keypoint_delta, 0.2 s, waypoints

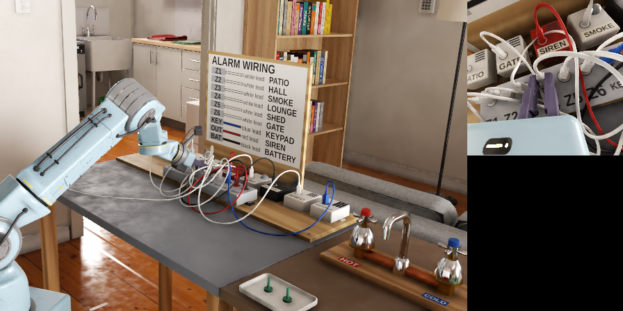R -74 492 1578, 73 48 49, 56 0 -83, 11. Base. Camera 1344, 1 28 96, 100 -4 0

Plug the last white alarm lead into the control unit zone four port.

R500511500506502491494502509 B500500500
